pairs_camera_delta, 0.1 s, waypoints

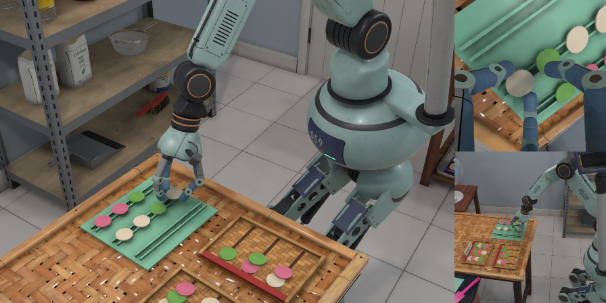R -123 88 1245, -22 92 31, -97 -24 3, 40, tips 0 -28 147, 23 13 146, -25 15 147. Base. Camera 853, 0 -81 -58

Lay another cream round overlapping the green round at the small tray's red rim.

position x=+7 y=-7 z=-13 rotation rx=+0.1 ry=+0.0 rz=+0.0 grip=-1 thumb thumb_x=+0 thumb_y=+1 thumb_z=+0 index index_x=+0 index_y=+0 index_z=+0 middle middle_x=+1 middle_y=-1 middle_z=+0 | base forward=+0 left=+0 turn_left=+0.0
